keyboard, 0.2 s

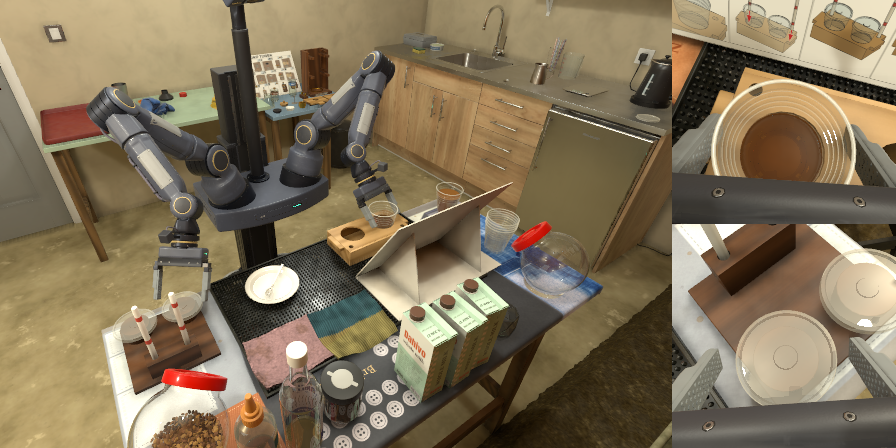R -385 709 690, -4 77 -64, -100 0 6, 110. L 160 697 1026, 46 74 -48, -72 0 -69, 103. Base. Camera 782, 0 58 82, 100 0 0

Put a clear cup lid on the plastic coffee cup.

R> f19 s6 x3
